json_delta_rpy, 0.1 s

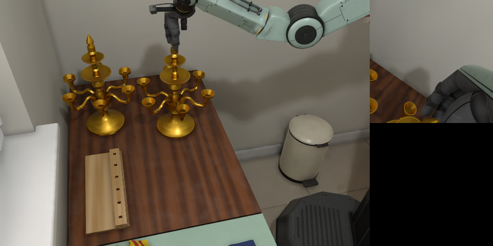R 801 -34 391, 0 0 -100, 38 -92 0, 27, tips 20 32 149, 31 78 150, 8 78 150, -13 51 68. Base. Camera 554 1018 1009, 14 -72 -68, -98 -20 0

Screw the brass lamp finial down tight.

{"arm": {"position": {"x": 0.1, "y": -0.2, "z": 0.3}, "rotation": {"roll": 0.0, "pitch": 0.0, "yaw": 8.3}, "grip": 0.27, "ring": {"ring_x": 0.0, "ring_y": -0.1, "ring_z": 1.2}}}
